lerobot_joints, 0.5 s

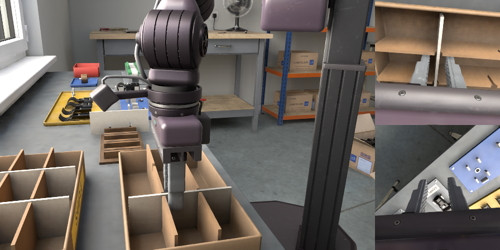R joints 147 -9 -141 102 -19 44 -157, 442 28 232, -1 0 -100, 0 100 0, 30. L joints 10 112 -87 72 -17 39 -64, 101 759 62, 0 0 -100, 58 -81 0, 23. Torso joints 685. Base. Camera -74 1130 298, 37 -88 -31, -92 -39 1
{"right_j1.pos": 146.7, "right_j2.pos": -8.9, "right_j3.pos": -141.3, "right_j4.pos": 102.3, "right_j5.pos": -19.3, "right_j6.pos": 44.4, "right_j7.pos": -156.6, "right_grip.pos": 27, "left_j1.pos": 10.4, "left_j2.pos": 112.3, "left_j3.pos": -86.8, "left_j4.pos": 72.2, "left_j5.pos": -16.8, "left_j6.pos": 38.9, "left_j7.pos": -64.0, "left_grip.pos": 21, "t1.pos": 685.5, "forward.pos": 0.0, "left.pos": 0.0, "turn_left.pos": 0.0}

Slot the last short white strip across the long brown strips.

{"right_j1.pos": 146.7, "right_j2.pos": -8.9, "right_j3.pos": -141.3, "right_j4.pos": 102.2, "right_j5.pos": -19.3, "right_j6.pos": 44.4, "right_j7.pos": -156.6, "right_grip.pos": 27, "left_j1.pos": 7.8, "left_j2.pos": 121.9, "left_j3.pos": -77.0, "left_j4.pos": 85.6, "left_j5.pos": -23.5, "left_j6.pos": 35.2, "left_j7.pos": -61.4, "left_grip.pos": 23, "t1.pos": 685.4, "forward.pos": 0.0, "left.pos": 0.2, "turn_left.pos": 0.0}
